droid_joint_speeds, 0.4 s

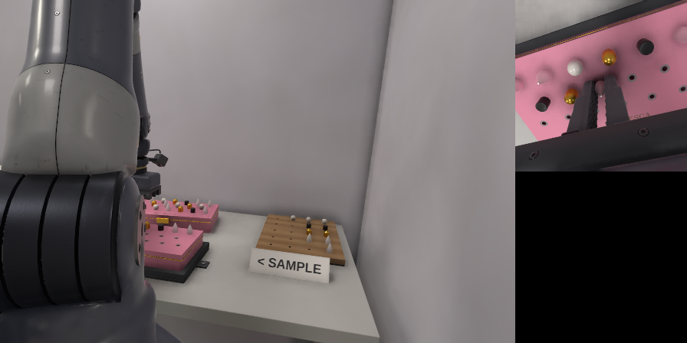R joints -49 27 107 0 45 25, 298 272 921, 1 0 -100, 40 -92 0, 11. Torso joints 507. Base. Camera -51 -260 1174, 83 52 -19, 54 -84 6

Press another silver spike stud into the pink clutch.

[0.00, 0.00, 0.00, 0.01, 0.00, 0.00, 0.81, 0.000, 0.000, 0.000, 0.000]
